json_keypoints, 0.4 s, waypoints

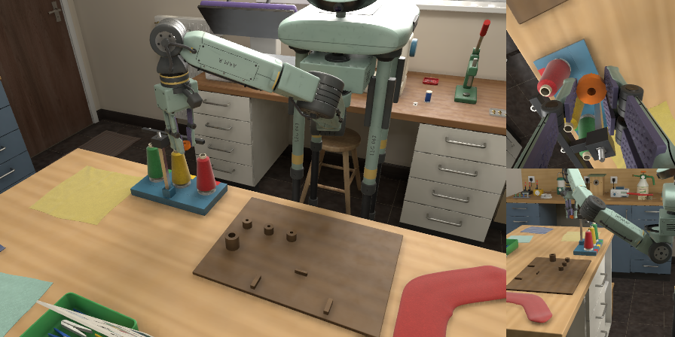R 690 -229 1125, 0 0 -100, 91 -40 0, 27. Base. Camera 1388 294 1576, -76 -37 -53, -42 91 -3
{"arm": {"points": [690.0, -229.7, 1245.2, 668.0, -220.0, 1125.3, 711.1, -239.0, 1125.1]}, "base": [0.0, 0.0, 0.000]}

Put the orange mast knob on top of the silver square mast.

{"arm": {"points": [674.3, -283.9, 1264.8, 664.9, -280.0, 1144.8, 683.1, -289.1, 1144.9]}, "base": [0.1, -0.2, 0.000]}
